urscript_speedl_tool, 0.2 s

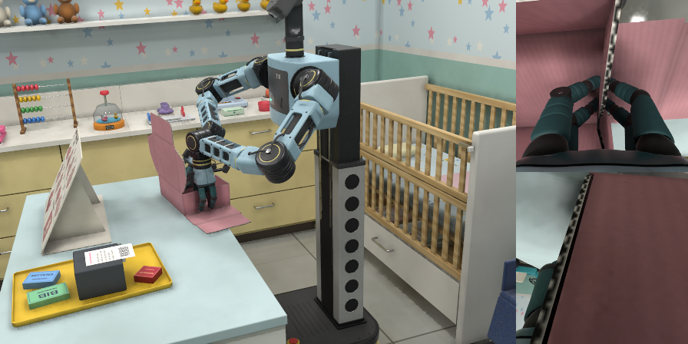R -316 633 1768, -59 77 -23, 48 11 -87, 17, tips 18 -20 130, 19 13 128, -19 13 129, -19 -21 131. L -204 644 1577, 0 100 -1, 40 -1 -92, 0, tips 18 5 130, 19 -7 130, -19 -6 130, -19 6 130. Base. Camera 1481, -2 32 95, 100 5 0

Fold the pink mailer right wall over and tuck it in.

speedl(in_tool([-0.026, -0.011, -0.028, -0.09, 0.42, 0.11]), a=5) # right
rq_move(154) # right
set_thumb([0.000, -0.010, 0.001]) # right
set_index([0.000, 0.024, 0.002]) # right
set_middle([0.000, 0.010, -0.001]) # right
set_ring([0.000, -0.012, 0.000]) # right
speedl(in_tool([-0.002, -0.001, 0.001, 0.00, 0.00, 0.00]), a=5) # left
rq_move(255) # left
set_thumb([0.000, 0.000, 0.000]) # left
set_index([0.000, 0.000, 0.000]) # left
set_middle([0.000, 0.000, 0.000]) # left
set_ring([0.000, 0.000, 0.000]) # left
set_base([0.000, 0.000, 0.00])
